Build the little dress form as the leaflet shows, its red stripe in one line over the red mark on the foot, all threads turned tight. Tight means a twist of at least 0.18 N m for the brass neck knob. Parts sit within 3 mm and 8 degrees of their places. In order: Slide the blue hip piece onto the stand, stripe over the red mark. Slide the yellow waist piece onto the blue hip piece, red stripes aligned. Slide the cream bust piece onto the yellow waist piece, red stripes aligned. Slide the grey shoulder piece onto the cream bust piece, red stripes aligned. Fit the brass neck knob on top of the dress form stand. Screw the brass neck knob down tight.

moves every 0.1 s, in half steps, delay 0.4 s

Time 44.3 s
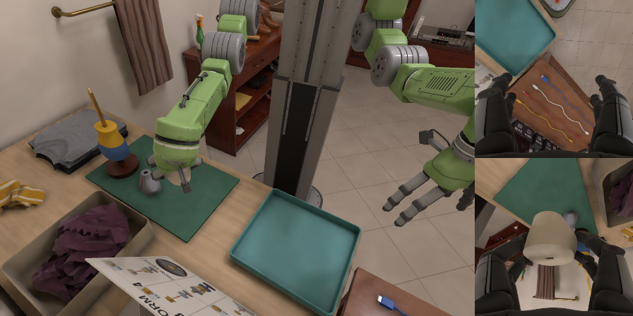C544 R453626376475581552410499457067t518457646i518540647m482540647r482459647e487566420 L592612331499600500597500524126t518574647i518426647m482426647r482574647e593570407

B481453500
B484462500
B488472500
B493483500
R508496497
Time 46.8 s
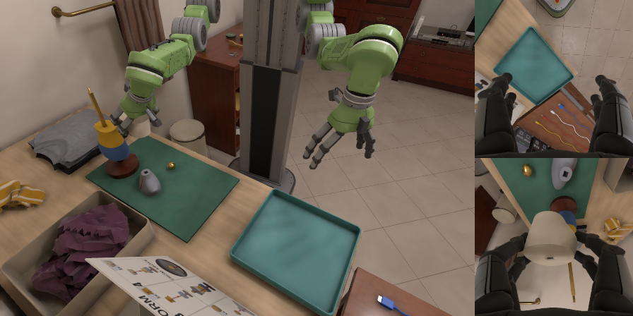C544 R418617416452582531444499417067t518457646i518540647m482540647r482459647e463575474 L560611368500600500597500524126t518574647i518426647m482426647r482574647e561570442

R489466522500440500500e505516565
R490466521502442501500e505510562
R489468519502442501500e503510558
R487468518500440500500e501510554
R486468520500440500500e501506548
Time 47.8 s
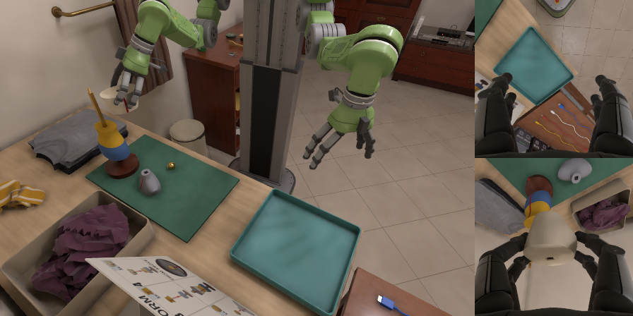C544 R412600423450582471549500413067t518457646i518540647m482540647r482459647e467585506 L560611368500600500597500524126t518574647i518426647m482426647r482574647e561570442

R484470515500440500500
R480472514502440501500
R477474515502440501500
R474474512500440500500
R471476509499440502500e435468471
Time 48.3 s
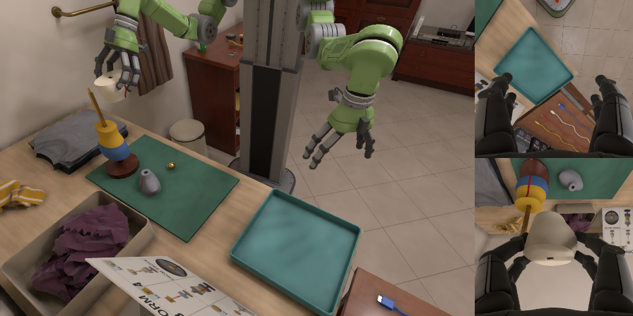C544 R409591427473581448588499453067t518457646i518540647m482540647r482459647e465582511 L560611368500600500597500524126t518574647i518426647m482426647r482574647e561570442

R468478510500440503500
R464482508502440501500
R459486505502440501500
R456490502500440503500
R456494499499446502500
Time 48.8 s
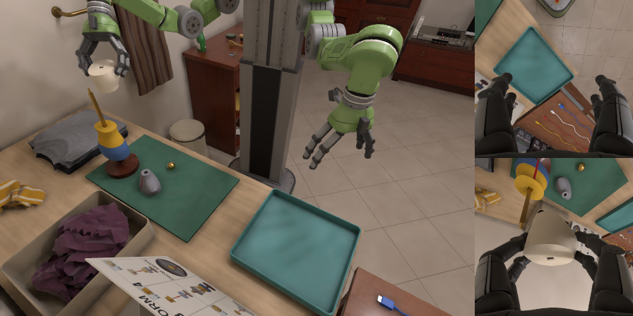C544 R402584430509581443599500515067t518457646i518540647m482540647r482459647e448572504 L560611368500600500597500524126t518574647i518426647m482426647r482574647e561570442

R460498497499454502500
R470500498500466503500
R480498502500478503500
hold
R500496503
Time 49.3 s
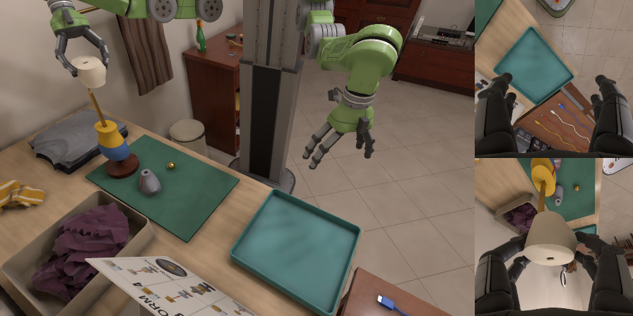C544 R392582430535582454580500560067t518457646i518540647m482540647r482459647e432557497 L560611368500600500597500524126t518574647i518426647m482426647r482574647e561570442

hold
hold
R503500503500500500500
hold
R503502500500498500500
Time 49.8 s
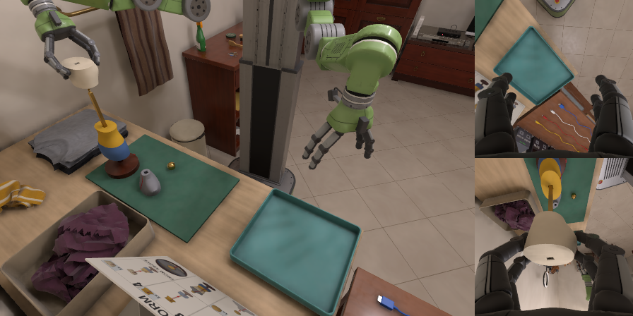C544 R387582430542582461567500574067t518457646i518540647m482540647r482459647e425548493 L560611368500600500597500524126t518574647i518426647m482426647r482574647e561570442

R504508498501498498500
R507514498
R506520500
R503522503
R503522503
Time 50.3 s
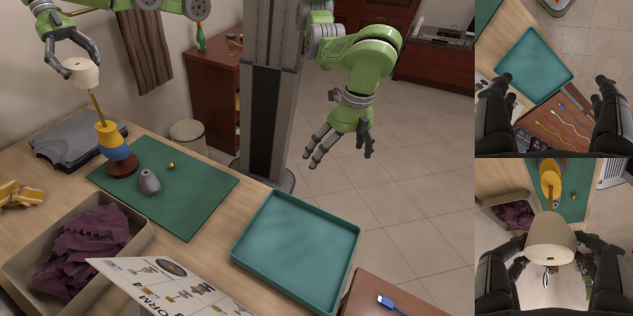C544 R387582429542582462567500574067t518457646i518540647m482540647r482459647e425548493 L560611368500600500597500524126t518574647i518426647m482426647r482574647e561570442

R502524501500500500500
R502528501
R503540503
R503558503
R502574501
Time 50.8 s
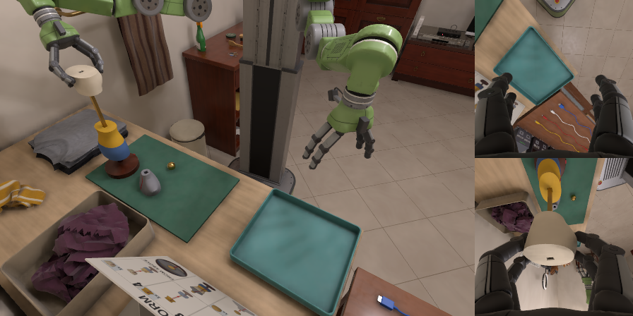C544 R388588429543582462567499575067t518457646i518540647m482540647r482459647e425552492 L560611368500600500597500524126t518574647i518426647m482426647r482574647e561570442

R503584503
R503580503
R503570503
R503554503e500532500
R503536503e498530499 Le500502497
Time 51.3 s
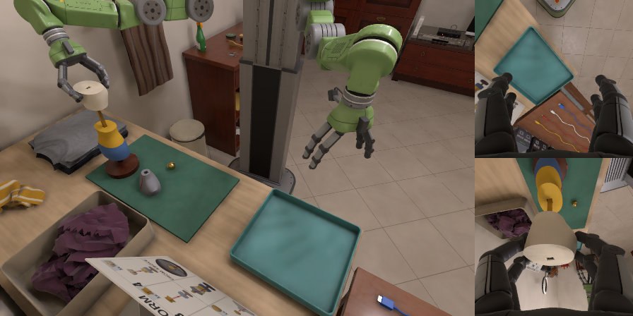C544 R388603429544582463566499575067t518457646i518540647m482540647r482459647e426561493 L560611368500600500597500524126t518574647i518426647m482426647r482574647e561570442

R503518503
hold
R503500503
hold
R502500501
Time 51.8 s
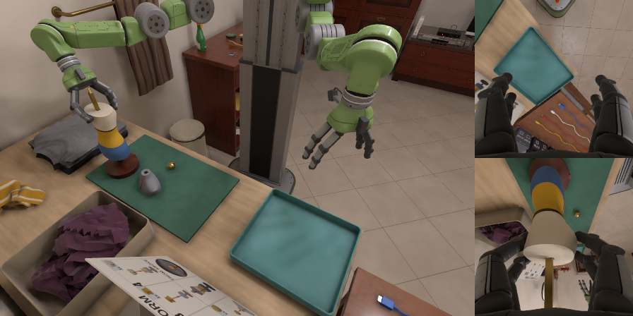C544 R388620429544582463566499575067t518457646i518540647m482540647r482459646e427570493 L560611368500600500597500524126t518574647i518426647m482426647r482574647e561571442

Rt500507500i500489499m500489499r500511499
R500500503t500499500i500500501m500499500r500500501
R500498503i500501500m500501500r500499500
R500496503t500499500i500501500m500501500r500499500
R495488506t500499500i500502500m500502500r500499500
R488472514t500498500i500502500m500503500r500498500
R486454517502498501500t500492500i500511500m500509500r500491500
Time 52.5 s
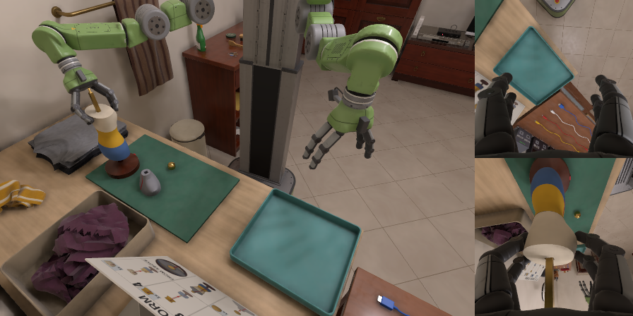C544 R388621429543582462567499575070t518455646i518541647m482541647r482457647e427571493 L560611368500600500597500524126t518574647i518426647m482426647r482574647e561570442

R491442513505494504500t500487500i500515499m500514500r500484499
R515440495509488511500t500485500i500518499m500517500r500483499
R549452468514480517500t500484500i500517500m500518500r500484500
R573464449516476521500t500487501i500517500m500518500r500484500
R585472438516472524500
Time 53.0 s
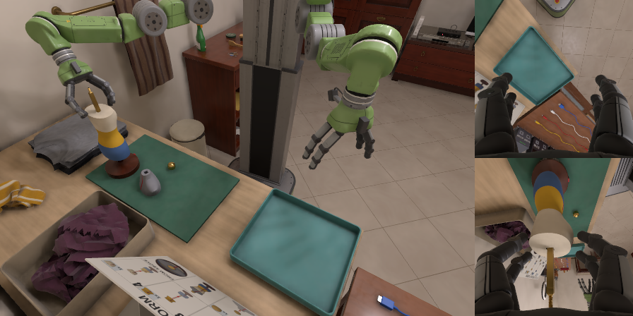C544 R385614432543583464566499575083t518449647i518548647m482548647r482451647e425568494 L560611368500600500597500524126t518574647i518426647m482426647r482574647e561570442

R587480435516468527500t500493500r500495500
R587486435515466529500t500497499
R587496438512462529500
R583508440509456529500
R575526446506450529500
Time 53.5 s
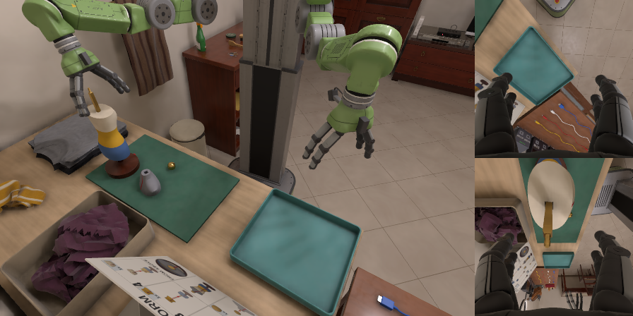C544 R401604421532593483549499587126t518428648i518574647m482574647r482426646e434560486 L560611368500600500597500524126t518574647i518426647m482426647r482574647e561570442

R563546454503448527500
R544568467499446520500
R523588480495446515500
R504598495496450507500
R488602508497456503500
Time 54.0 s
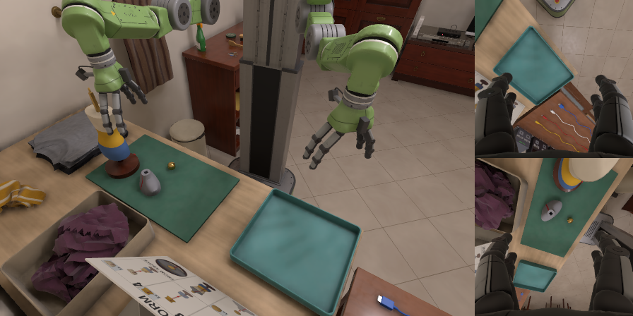C544 R422607405507600501509499600126t518426647i518574647m482574647r482426647e449558474 L560611368500600500597500524126t518574647i518426647m482426647r482574647e561570442

R474602515498462499500
R470600519500468494500
R472592518500474494500
R479582516500482497500
R485566511498490499500
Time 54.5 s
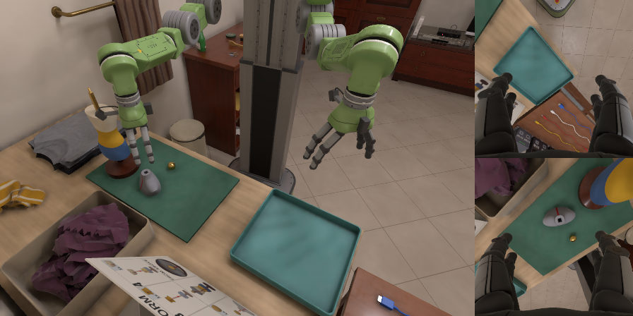C544 R425633401497600500463499593126t518426646i518574647m482574647r482426647e455569473 L560611368500600500597500524126t518574647i518426647m482426647r482574647e561570442

R493550508
R498530506
R499512504
hold
hold
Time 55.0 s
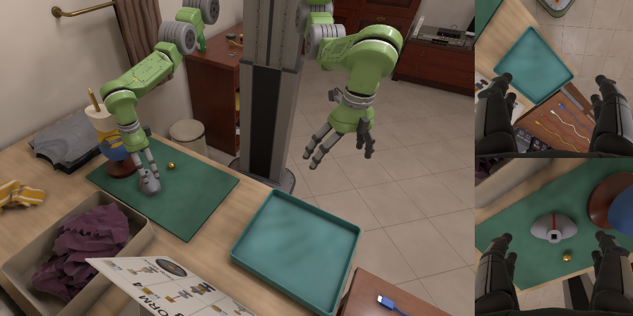C544 R420656404500600501446499584126t518426646i518574647m482574647r482426647e451577473 L560611368500600500597500524126t518574647i518426647m482426647r482574647e561570442

R500512503
R499528502
R499538502e492498488
R499544502
R499548502497500500500
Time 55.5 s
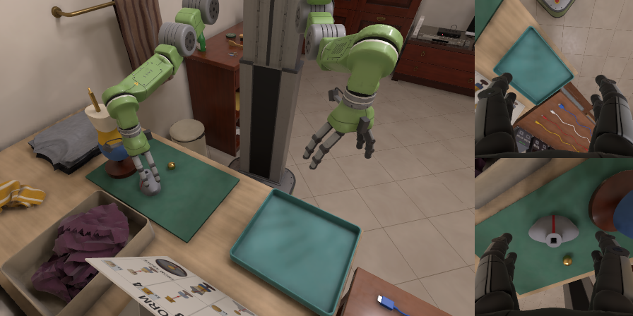C544 R419658404500600500446500584126t518426646i518574647m482574647r482426647e450578473 L560611368500600500597500524126t518574647i518426647m482426647r482574647e561570442

R500546503
R500536503
R500526503
R500514503
hold
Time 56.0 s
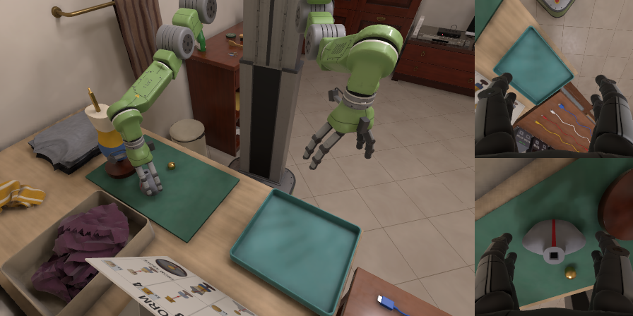C544 R419670404500600500446500584126t518426646i518574647m482574647r482426647e449579470 L560611368500600500597500524126t518574647i518426647m482426647r482574647e561570442

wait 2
Rt500505500i500495500m500495500r500505500
hold
Rt500505500i500496500r500504500
Rt500504500i500496499m500497499r500504499
Ri500496500m500496500r500504500
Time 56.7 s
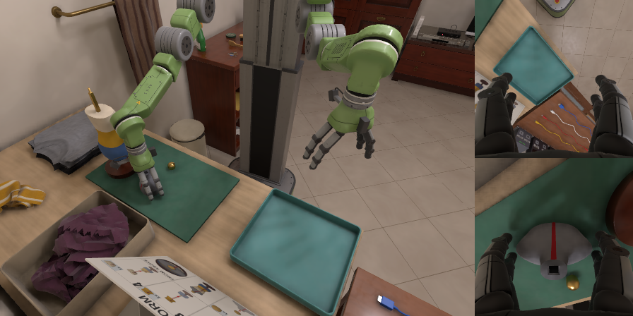C544 R419675404500600500446500584126t518427647i518572647m482573647r482427647e448580468 L560611368500600500597500524126t518574647i518426647m482426647r482574647e561570442

Rt500503500i500496500m500496500r500504500
Rt500503500i500495500m500496500r500505500
Rm500496500
Rt500503500i500495500m500496500r500504500
Rt500503500i500495500m500496500r500504500
Rt500503500i500495500m500496500r500505500
Rt500503500i500495500m500496500r500505500
Rt500503500i500495500m500496500r500501500
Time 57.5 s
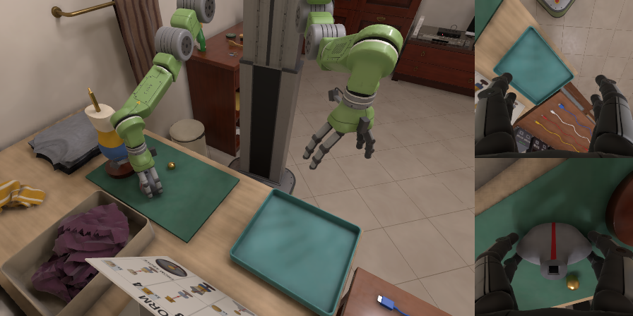C544 R419675404500600500446500584109t518437647i518561647m482563647r482438647e448580468 L560611368500600500597500524126t518574647i518426647m482426647r482574647e561570442

Rt500501500i500497500m500497500r500503500
Rt500507501i500489501m500489501r500512501
Rt500513501i500481501m500481501r500522501
R500488503t500515501i500478500m500478501r500524500
R500472503500502500500m500478501r500523500
R499456502500504500500r500523500
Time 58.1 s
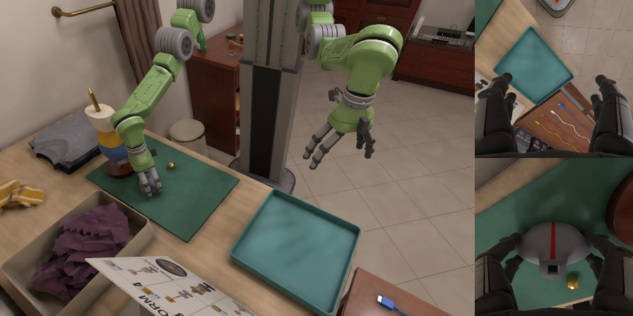C544 R419675404500600500446500584099t519441647i518556646m482558647r482442646e448580468 L560611368500600500597500524126t518574647i518426647m482426647r482574647e561570442

R494446500500508500500t499511501
R490438499501520498500
R483432496501534498500
R474424493501544498500
R471412491500552500500
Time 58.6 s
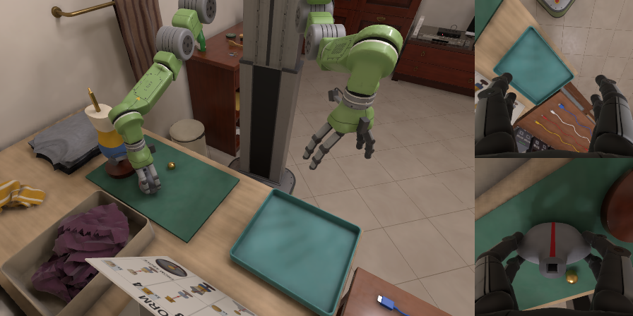C544 R419670404500600499448500585092t520444647i518552647m482556647r482445647e449580470 L560611368500600500597500524126t518574647i518426647m482426647r482574647e561570442

R469402490500558500500
R468402491501558498500
R470402492501558498500
R470404492501560498500
R470406495501558498500
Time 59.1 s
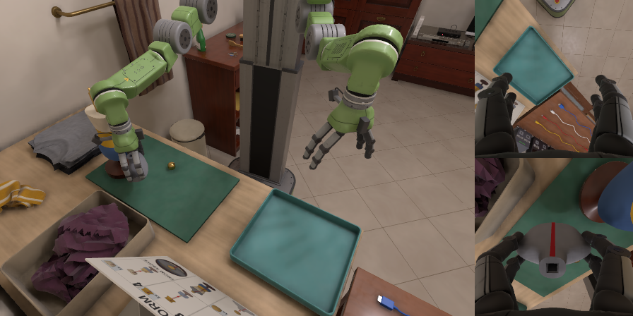C544 R413651402500600499479501598092t520444647i518552647m482556647r482445647e447574471 L560611368500600500597500524126t518574647i518426647m482426647r482574647e561570442

R470410498500558500500
R473418503500558500500
R474424509500558500500
R474428515501558498500
R477434517500558500500
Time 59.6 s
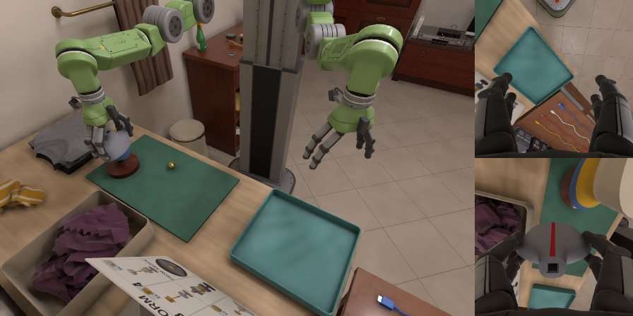C544 R404622399501600499540500592092t520444647i518552647m482556647r482445647e441562467 L560611368500600500597500524126t518574647i518426647m482426647r482574647e561570442

R479440521500558500500t498511500i501481500m501479500r501524500
R478446529500558500500i501481500m501479500r501524500
R480450533501558498500i501481499m501478500r501523500
R482458537501558498500i501481500m501478501r501522501
R483464541502558501500i501481500m501479501r501522501
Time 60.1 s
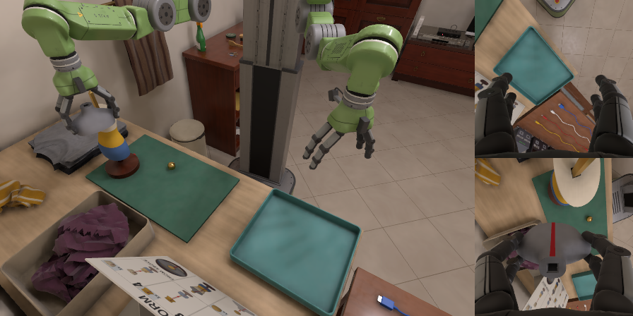C544 R397604401501600499580500560092t520444647i518552647m482556647r482445647e438555466 L560611368500600500597500524126t518574647i518426647m482426647r482574647e561570442

R485468548503558500500i501481500m501479500r501523500e497480521 Le500502497
R487472552501558498500i502481500m502479500r502523500e498478527 Le498504496
R487480555501556498500i502481500m502479500r502523500
R489488556503552500500i502481500m502479500r502523500
R491490550503546500500i502481500m502479500r502523500
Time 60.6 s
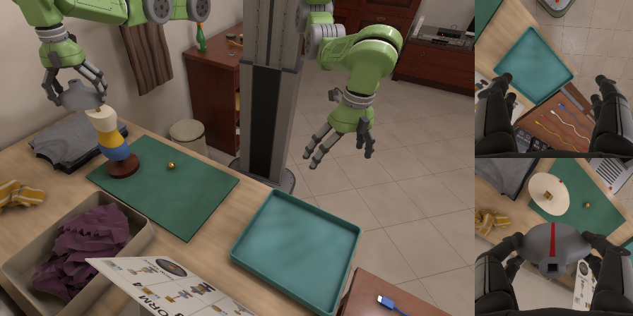C544 R392592409500600499600500508092t519444647i518552647m482555647r482444647e435552470 L560611368500600500597500524126t518574647i518426647m482426647r482574647e561570442

R493494542501538498500i502481500m502479500r502523500
R497496529500526500500i502481500m502479500r502523500
R498498517502514501500i502481500m502479500r502523500
R501498508i502481500m502479500r502523500
Ri502481500m502479500r502523500
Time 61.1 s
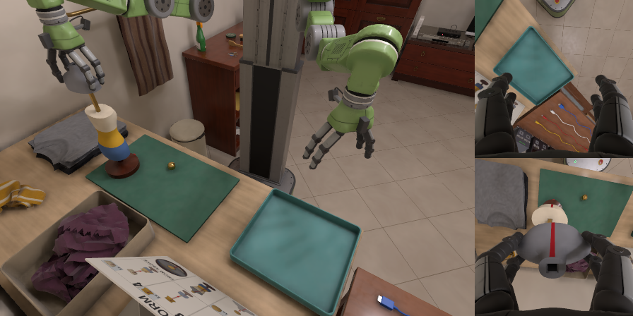C544 R388587423500600500590500457092t519444647i518552647m482555647r482444647e436550479 L560611368500600500597500524126t518574647i518426647m482426647r482574647e561571442

Ri502481500m502479500r502523500
Ri502481500m502479500r502523500
Ri502481500m502479500r502523500
R503498503i502481500m502479500r502523500
R504506501503498497500i502481500m502479500r502523500
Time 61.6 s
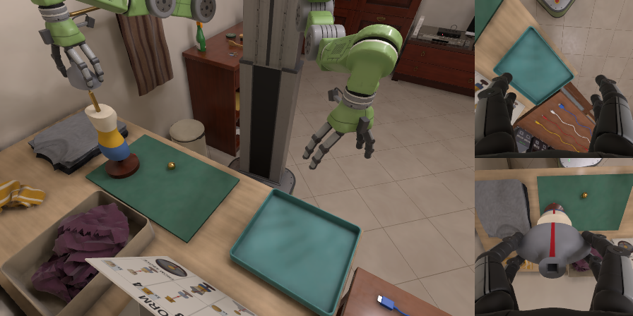C544 R387587427500600500584500446092t519444647i518552647m482555647r482444647e436551481 L560611368500600500597500524126t518574647i518426647m482426647r482574647e561571442

R504514501507496495500i502481500m502479500r502523500
R504520501505496497500i502481500m502479500r502523500
R503524500i502481500m502479500r502523500
R502526501i502481500m502479500r502523500
R502524504i502481500m502479500r502523500
R502532504i502481500m502479500r502523500
R503544503i502481500m503479500r502523500
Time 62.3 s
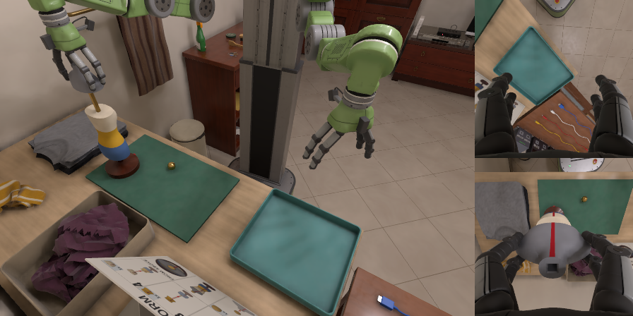C544 R388590427502600504585500448092t519444647i518552647m482555647r482444647e436551480 L560611368500600500597500524126t518574647i518426647m482426647r482574647e561571442

R502554501i503482500m503479500r503523500
R502560501i503482500m503479500r503523500
R502550501i503482500m503479500r503523500
R503532503i503482500m503479500r503523500
R502514504i503482500m503479500r503523500
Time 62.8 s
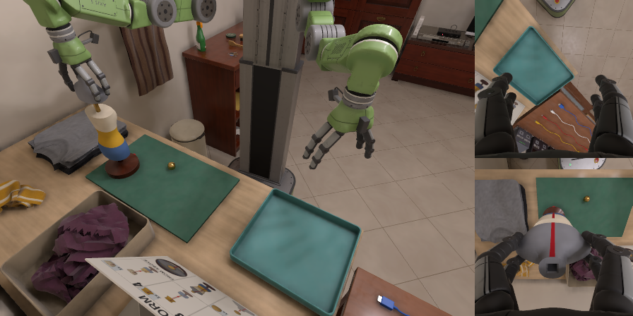C544 R388599427502600504585500448092t519444647i518552647m482555647r482444647e436558480 L560611368500600500597500524126t518574647i518426647m482426647r482574647e561571442

Ri503482500m503479500r503523500
Rt498512501i503482500m503479500r503523500
Ri503482500m503479500r503523500
Rt498509501i502486500m502484501r502517501
R502498501t499503500i501495500m501495500r501506500
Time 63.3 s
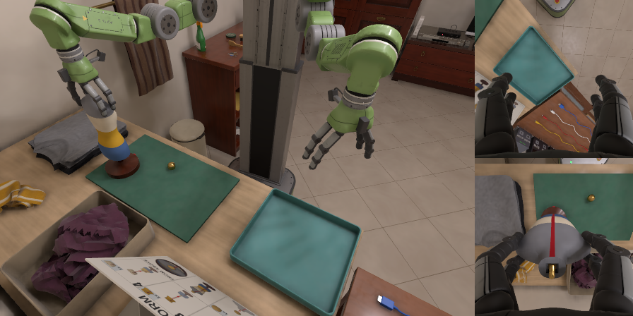C544 R388611427502600504585500448092t519444647i518552647m482555647r482444647e437567481 L560611368500600500597500524126t518574647i518426647m482426647r482574647e561571442

R502496501t500499500i500501500m500501500r500499500
R500494503500500500500t500499500i500501500m500501500r500499500
R500490503t500498500i500502500m500502500r500499500
R502474501t500498500i500502500m500502500r500498500
R500454500t500494500i500507500m500506500r500495500
R500436500t499490500i500513500m500511500r500489500
R500428500t499490500i500517500m500514500r500486500
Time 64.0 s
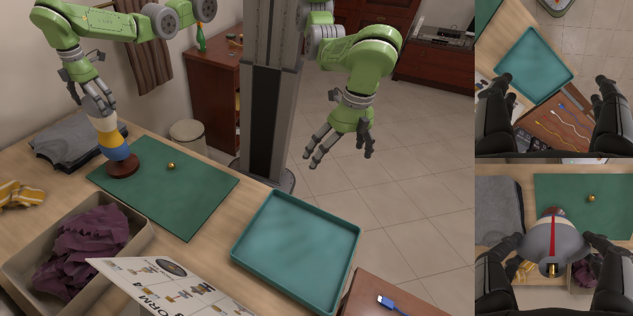C544 R388610427502600504585501448096t520442647i518554647m482558647r482442647e436566481 L560611368500600500597500524126t518574647i518426647m482426647r482574647e561571442

R500438500t499490500
R500454500r500496500
R502474501
hold
Rt500501500
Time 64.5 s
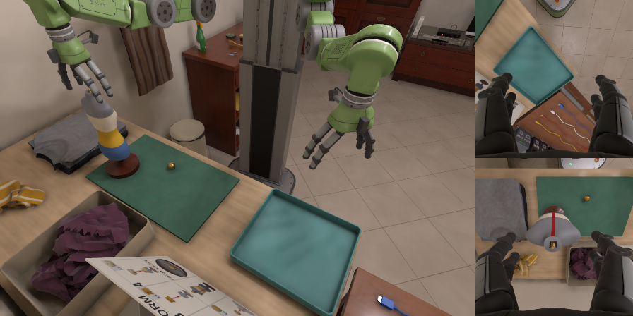C544 R387596426501600504585501448125t519430647i518571647m482572647r482428647e436557480 L560611368500600500597500524126t518574647i518426647m482426647r482574647e561571442

hold
R502500501500498500500t500503500i500498500m500497500r500503500 L499498504
R509500492499492502500t500508500i500492500m500491500r500509500 L485500511496504499500
R518502482496484502500t500511500i500489500m500489500r500512500 L467504520491508498500
R530508468493474502500t500510499i500490499m500490499r500511499 L446506530489514498500
R541514456492462503500t500508499i500490499m500490499r500511499 L426508540483518498500
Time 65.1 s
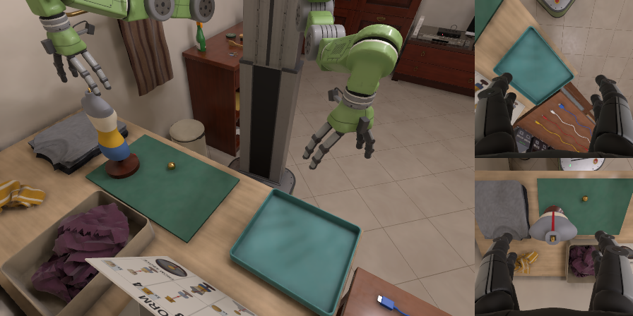C544 R387591426502600504585501448126t518426647i518574647m482574647r482426647e435552479 L560611368500600500597500524126t518574647i518426647m482426647r482574647e561571442

R553526448489452504500t500506499i500490499m500490499r500511499 L414510545480522499500
R562538446489446504500t500505500i500489500m500489500r500513500e530536489 L409512548480524499500e491520532
R569552454490444502500t500506500i500488500m500488500r500513500e518516494 L407512550479524500500e492534559
R570566465490444499500t500507500i500488500m500488500r500513500 L407512550476524500500
R567576484493450499500t500508500i500488500m500488500r500513500 L407512550477524502500
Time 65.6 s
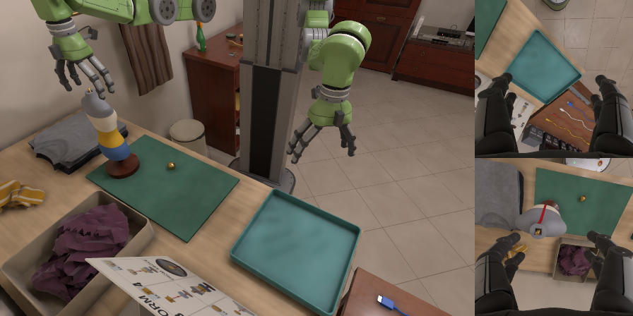C544 R395594417499600499596500471100t518441647i518557647m482557647r482444646e440558476 L546613374501599488599500512126t518574647i518426647m482426647r482574647e557579455

R562582498496456499500t500509500i500488500m500488500r500512500 L407512550478524505500
R557586510498462499500t500509500i500488500m500488500r500506500 L407512550479524506500
R552590519500468500500t500509500i500495500m500495500r500505500 L407512547479524506500
R547590528502474501500t500510500i500495500m500495500r500504500 L415512543482522506500
R544590535504478501500t500512500 L428510538484520507500
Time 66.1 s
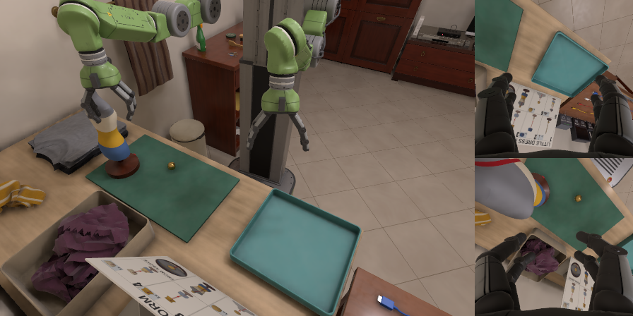C544 R411609407501600492599500517075t518451646i518541646m482541647r482461646e448565478 L522616385498595470600499492126t518574647i518426647m482426647r482574647e556587467

R543590539506482502500t500503500i500493499m500492499r500506500 L447506528488516505500
R539588541505484504500t500501500i500499500m500499500r500501500 L466504518493510505500
R536588544505486504500t500501500i500499500m500499500r500501500 L484502510
R532586546506488502500t500508499i500493499m500493499r500507499 L496500505499502502500
R524580536504492501500t500502500i500501500m500501500r500499500
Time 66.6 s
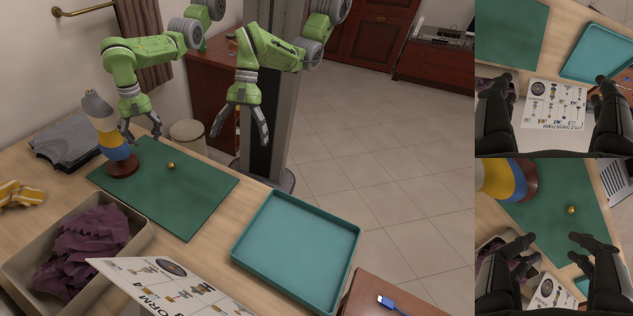C544 R425634413503600494589500545048t518467647i518530647m482530647r482470646e456579486 L498619396487588454596499471126t518574647i518426647m482426647r482574647e558593475

R516574524503494503500t500501500
R510558513
R505540507
R502520504
R500506503
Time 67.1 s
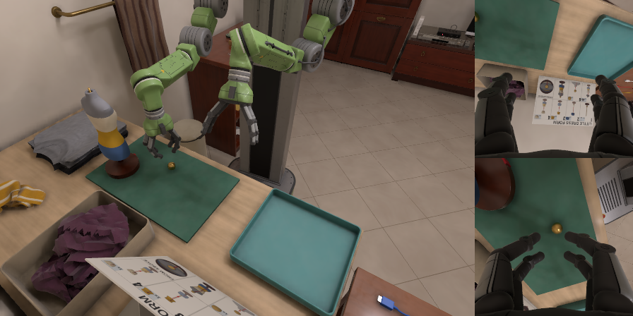C544 R434658424501600500583500556037t518472646i518525646m482524646r482476646e462589496 L493619399483586451594500466126t518574647i518426647m482426647r482574647e558594476

L502498501
hold
hold
hold
R501498498
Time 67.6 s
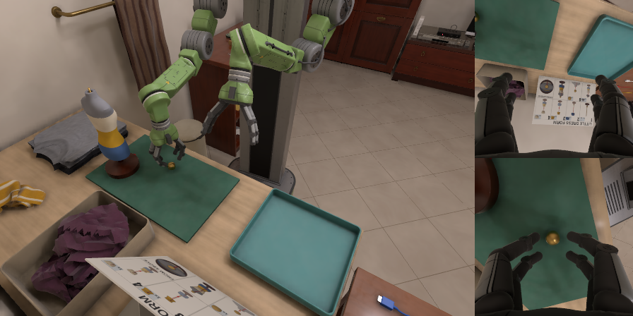C544 R435668426500600500582500557042t518471646i518529646m482528646r482472646e463592497 L493619399483586452594500466126t518574647i518426647m482426647r482574647e558594476

hold
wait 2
R500510503t500504500i500496500m500495500r500504500
R499524502
R500530503t500504500i500496500r500504500
R502528501t500501500i500499500r500501500
